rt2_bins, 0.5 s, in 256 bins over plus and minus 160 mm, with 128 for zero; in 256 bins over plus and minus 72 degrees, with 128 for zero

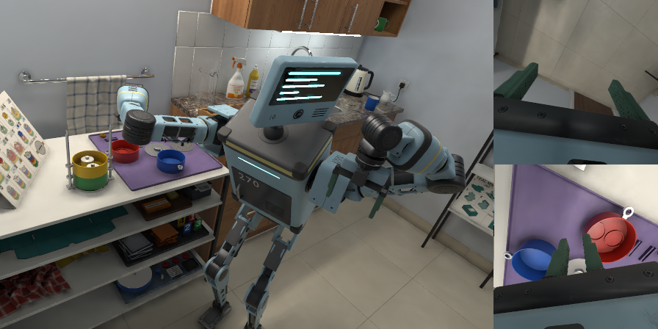R 185 -605 160, 0 0 -100, 34 -94 0, 22. L 305 342 425, 0 0 -100, 0 100 0, 110. Base. Camera 1134 427 921, -78 -38 -50, -53 82 20

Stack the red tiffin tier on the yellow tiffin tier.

0 92 109 83 129 128 104 203 128 128 128 128 128 128 0 128 128 128
